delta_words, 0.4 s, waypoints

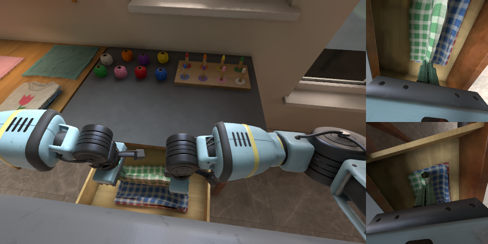R -6 534 146, -1 100 -1, -13 -1 -99, 2. L -200 534 169, 0 100 -1, -12 -1 -99, 2. Base. Head 7 54. Camera 1252, 0 81 58, 100 0 0

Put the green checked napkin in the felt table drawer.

R left 2 down 13 near 16 ccw 1 close 2 L left 3 down 14 near 15 tipaway 0 close 2 B500500500
